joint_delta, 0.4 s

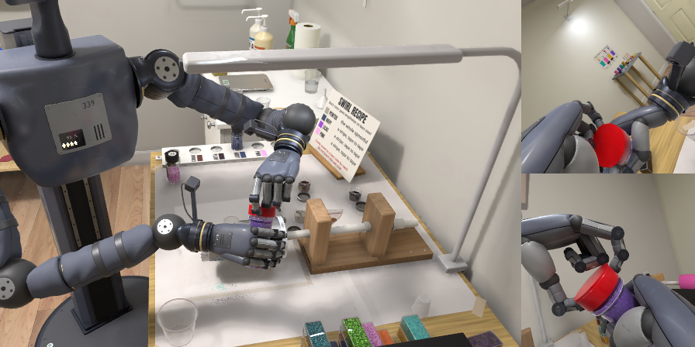R joints 38 4 -62 93 -26 -31 109, 552 212 214, 31 87 -37, 85 -9 51, 0, tips 17 45 118, 22 53 123, 4 49 120, -12 53 122, -28 63 109. L joints 34 52 -17 112 93 -61 -32, 526 190 266, 31 -36 -88, -38 80 -46, 31, tips 16 -15 112, 17 -76 107, 6 -45 63, -10 -43 56, -22 -42 51. Torso joints 661. Base. Camera 1021 -251 811, -63 54 -56, 64 77 3

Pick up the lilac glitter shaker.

R507506498502511499498500t503525487i498482491m500498499r500500500l501499500 L591508436511435416593485t504473491i504524487m500500500r500501501l501501501 B500500500
